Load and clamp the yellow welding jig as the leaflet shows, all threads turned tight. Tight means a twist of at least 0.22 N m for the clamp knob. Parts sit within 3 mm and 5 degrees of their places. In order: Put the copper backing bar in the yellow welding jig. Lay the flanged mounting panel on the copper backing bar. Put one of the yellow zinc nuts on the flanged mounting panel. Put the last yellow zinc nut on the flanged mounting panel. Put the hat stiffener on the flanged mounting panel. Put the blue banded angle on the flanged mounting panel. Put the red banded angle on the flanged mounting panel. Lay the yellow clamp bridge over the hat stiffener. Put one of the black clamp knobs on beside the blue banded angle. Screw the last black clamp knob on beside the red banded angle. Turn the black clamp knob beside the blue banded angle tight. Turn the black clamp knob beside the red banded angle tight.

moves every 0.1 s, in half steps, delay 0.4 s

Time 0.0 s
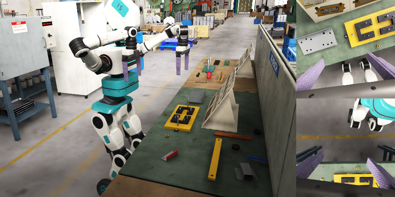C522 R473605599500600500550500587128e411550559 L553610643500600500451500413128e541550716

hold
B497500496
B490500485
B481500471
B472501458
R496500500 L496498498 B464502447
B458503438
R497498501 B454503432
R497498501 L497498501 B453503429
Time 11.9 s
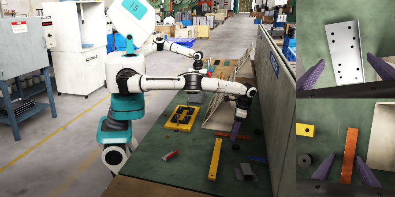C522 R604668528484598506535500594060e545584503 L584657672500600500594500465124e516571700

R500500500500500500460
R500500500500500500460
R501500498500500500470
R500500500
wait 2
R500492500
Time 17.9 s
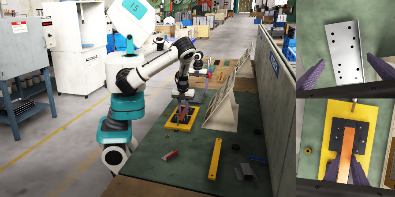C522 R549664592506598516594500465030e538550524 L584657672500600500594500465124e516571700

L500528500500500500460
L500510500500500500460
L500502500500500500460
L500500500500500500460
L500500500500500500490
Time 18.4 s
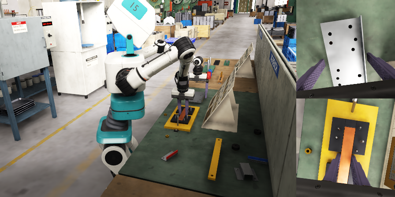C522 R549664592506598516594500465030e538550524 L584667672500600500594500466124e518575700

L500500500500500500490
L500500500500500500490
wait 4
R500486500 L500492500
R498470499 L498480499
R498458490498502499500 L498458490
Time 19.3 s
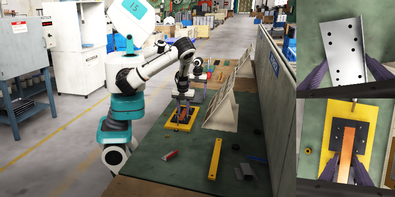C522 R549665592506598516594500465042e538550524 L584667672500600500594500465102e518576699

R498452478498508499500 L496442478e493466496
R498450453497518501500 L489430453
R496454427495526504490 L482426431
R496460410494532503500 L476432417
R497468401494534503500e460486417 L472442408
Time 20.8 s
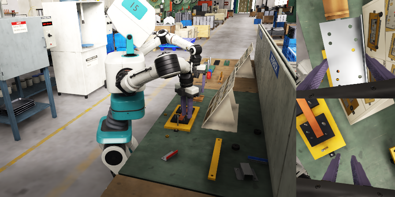C522 R546643536504600503552501415032e512560468 L568637618500600501594501465102e525554677

R501500473497510501500 L480556428
L486566454
L493560478
L498544492
L499522497
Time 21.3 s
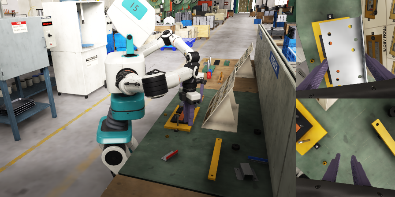C522 R545643521500600501534501406032e503570458 L560644593500600501594501465102e531555661

hold
hold
hold
hold
L482496508e494486508
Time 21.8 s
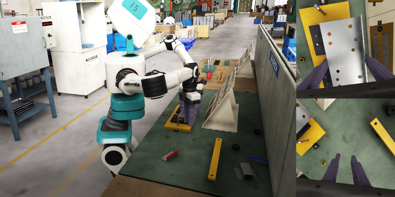C522 R545643520500600500534500406032e502571458 L559657588500600500594500465102e535561654

L463496514e489478517
L457498516e490482519
L460500515e491486516
L475502509e495492509
L489502503500500500500
L496506500
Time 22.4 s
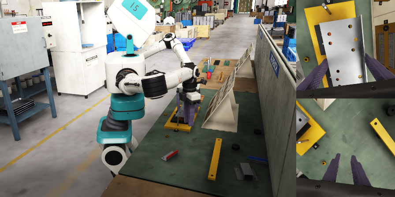C522 R545643520500600500534500406032e502571458 L552657591500600500594500465102e533558657

L497512501
L500514500
L500514500
L500512500
L500510500
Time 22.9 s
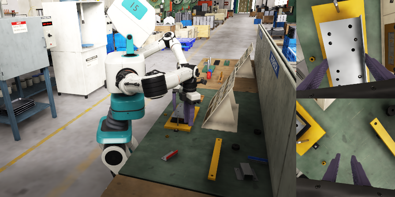C522 R545643520500600500534500406032e502571458 L549659592500600500594500465102e533558658

L500508500
L500506500
hold
hold
L500496500
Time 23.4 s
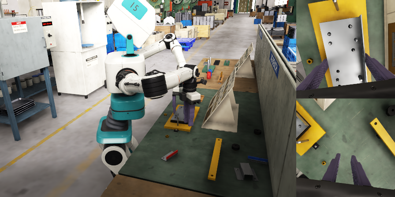C522 R545643520500600500534500406032e502571458 L549664592500600500594500465102e534561657

hold
hold
hold
L500500500500500500512
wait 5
R491506504498500504500 L500496500
R474516515497500510500 L500486500
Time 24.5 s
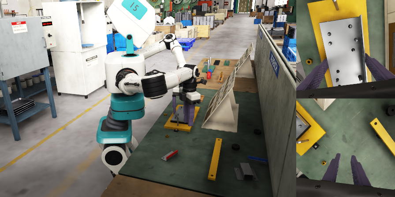C522 R545643520500600500534500406032e502571458 L549664592500600500594500465110e534561657

R454528527495500513500 L504474505
R435538536493500517500 L514464517
R426540540494500520500 L526460532500502500500
R426540540494500520500e550486538 L537458549500504500500
R435536536495500518500 L542458566500506500460
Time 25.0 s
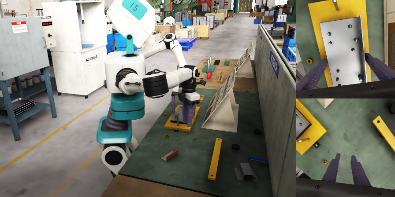C522 R541645523496600499534500406032e506570460 L549662592500600500594500465114e533559658

R451528528495500513500 L542458579500506500460
R465518518497502510500 L531460587500506500460
R484508509 L513462593502508501460e460490570
L495466595502508501460e452488572
L472470590501508498460e443492576
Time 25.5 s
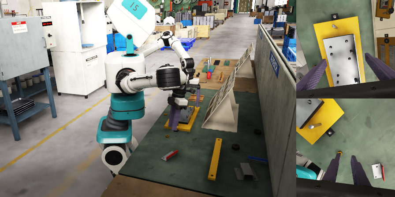C522 R524655532480598493534500406032e517567468 L557651603500600500593500462114e530557668

L452476585503508499462e436496577
L433484575502508501500e432500572
L422494560502506501500
L424504545502504501500
L433512532501504503500
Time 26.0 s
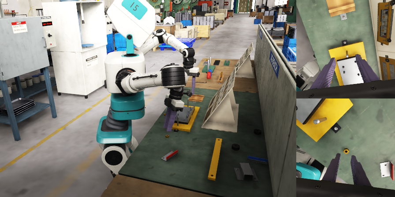C522 R519658535476597492533500406032e521567471 L558641628501600499590499456048e518555689

L451520519
L470522509502502501500
L487512502
hold
hold
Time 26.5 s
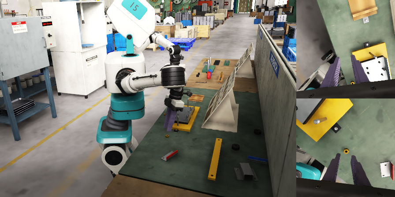C522 R519658535476597492533500406032e521567471 L539640644501600499587499450032e500558707

R500518500500514500500
R498538499500530500500e497538485
R498546499500528500500e498542483
R501542498500520500468
R502526501500510500500
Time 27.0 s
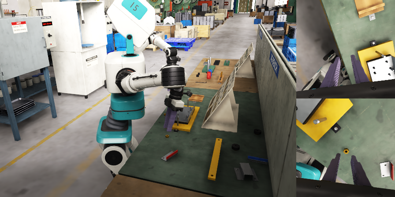C522 R519658535476597492533500406032e521567471 L535643645501600500586499450032e499559709

R502510501
hold
R498500499
hold
hold
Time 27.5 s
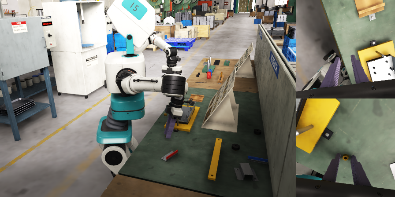C522 R519668535474597497513500401025e521575469 L535643645500600500586500450032e499560709

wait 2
R500492500
R498482504
R494468515500496500500
R492458532500490500500
R490456561500482500500
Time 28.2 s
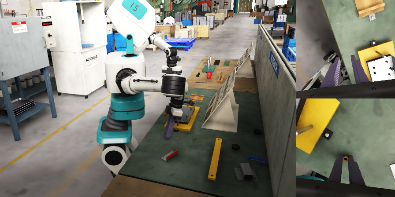C522 R519668535474597497513500401016e521575469 L535643645500600500586500450032e499560709

R491462584500476500500
R502470598499470502500e571464613
R516476606501468503500e563472620
R535484605502468501500
R549492599503468499500
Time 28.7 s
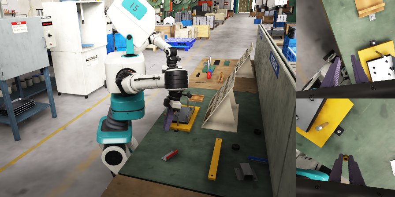C522 R517658545476597494524500403016e530567481 L535643645500600500586500450032e499559709

R559498584503468499500
R562506567503472499500
R552514546503480499500
R539518525501488498500
R522512510501494498500
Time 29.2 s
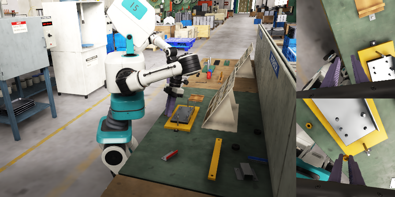C522 R526653572478596486552499415016e544565513 L535643645500600500586500450032e499559709

R508504502
hold
hold
R500502500
R500506500
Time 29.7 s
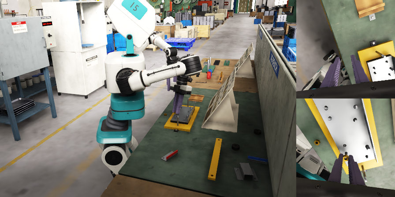C522 R536656581480597483564500423016e546569521 L535643645500600500586500450032e499559709

R500512500
R500512500
R500512500
R500510500
R500510500
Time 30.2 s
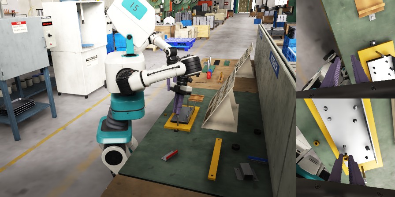C522 R536657581480597484564500423016e546570521 L535643645500600500586500450032e499559709

R500510500
R500508500
hold
hold
R500500500
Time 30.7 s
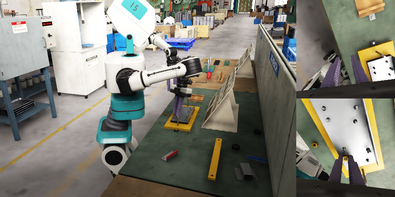C522 R536660581480597484564500423016e547571521 L535643645500600500586500450032e499559709

hold
hold
hold
R500500500500500500510
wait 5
R500496500
R500486500
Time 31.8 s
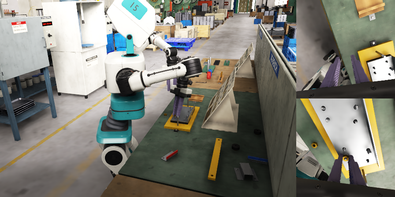C522 R536660581480597484564500423026e547571521 L535643645500600500586500450032e499559709

R502472496 L497504494
R509460484500498500500 L490512472
R516456466503494499500 L484520446
R529458438505490498500 L477526424
R539462419507486499528 L471532410e570478429
R543470407505482498500 L469536402e575478411
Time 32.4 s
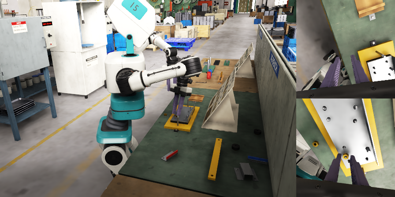C522 R536656581480597484564500423026e546568519 L535644643500600500587500450032e501559707

R546478402505482498500 L469536402e573488403
R548482398505482498500 L471532410e562498406
R549486397505482498500 L477528420e548502415
R548490398504484497500 L481522438
R549492399504484497500 L486514458
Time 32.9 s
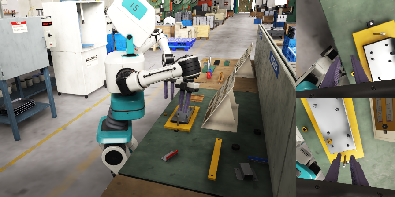C522 R546646560484598487573503432030e538566495 L527652620500600501586500450032e520554685

R549492399504484497500 L494506481
R548496398505484496500e455514449
R549498397505482496500e457512457 L500500500
R550500398504482497500e464514465
R549502399502484496500
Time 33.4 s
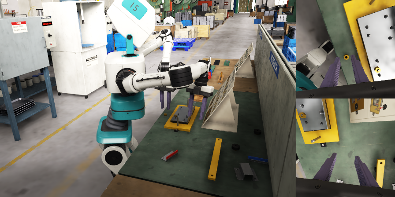C522 R559642532487599491583506445054e525571474 L522658603501600500586500450032e529554668

R548506398503484495500
R548506398505482496500
R550508398505482496500
R550512398503482495500
R549516399503482495500
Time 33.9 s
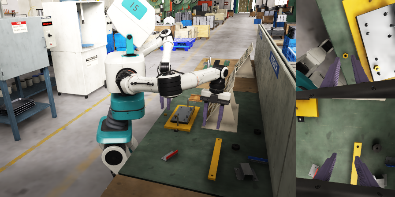C522 R572642503492599494591505459054e515575464 L522659603500600500586499450032e529554669

R548520401503482495500e514504508
R548526406501482494500
R544532417501484494500
R537538431503486495500
R525538457500490496500
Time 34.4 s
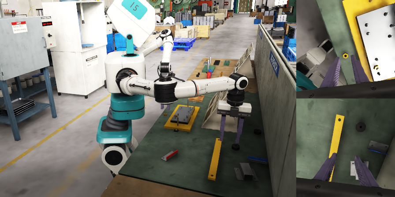C522 R585646474496600499597504475054e515579463 L522659603501600500586499450032e529554669

R514534478
R508518493
hold
hold
hold
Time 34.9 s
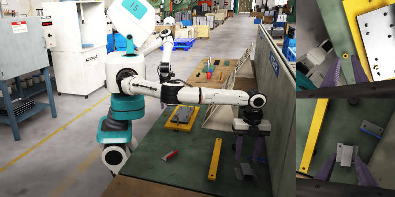C522 R594655455499600500599501487054e521583467 L522659603501600500586499450032e529554669

L500520500
L500540500
L500546500
L500542500500500500468
L499526502
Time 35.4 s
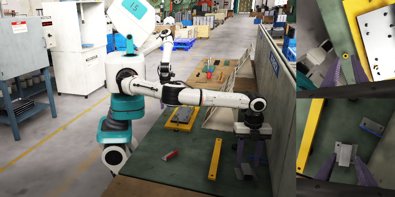C522 R594656455500600500599500488054e521583467 L522659603501600500586499450032e529555668

L500510500
hold
hold
hold
hold
